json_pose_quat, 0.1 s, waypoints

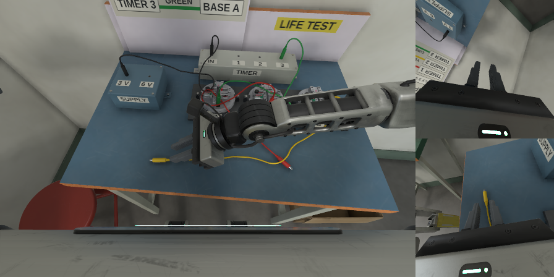R 295 76 51, -2 79 -62, 100 2 0, 22. L 351 419 199, 75 0 -67, -20 95 -22, 22. Base. Head 0 60. Camera 106 0 451, 50 0 -87, 0 -100 0
{"right": {"position": [0.295, 0.076, 0.051], "rotation": [0.313, -0.629, -0.643, -0.305], "gripper": 0.022}, "left": {"position": [0.351, 0.419, 0.199], "rotation": [0.404, -0.140, 0.902, -0.061], "gripper": 0.022}, "base": [0.000, 0.000, 0.000], "head": [0.001, 1.052]}

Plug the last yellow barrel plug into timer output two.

{"right": {"position": [0.295, 0.110, 0.018], "rotation": [0.312, -0.629, -0.642, -0.308]}, "left": {"position": [0.352, 0.418, 0.199], "rotation": [0.403, -0.138, 0.902, -0.062]}, "head": [-0.001, 1.050]}
